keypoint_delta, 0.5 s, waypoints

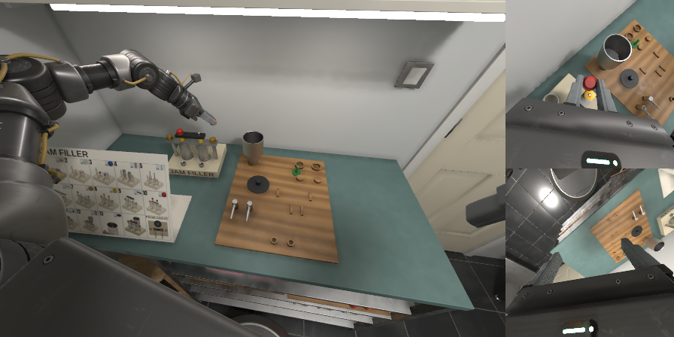R 249 155 55, -11 98 16, -83 -18 53, 110. L -159 408 651, 58 76 27, 42 0 -91, 25. Base. Head 21 46. Camera 643, 0 72 69, 100 0 0

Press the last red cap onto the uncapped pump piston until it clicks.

R500500500 L440520489497501506507501489 B500500500 E499500
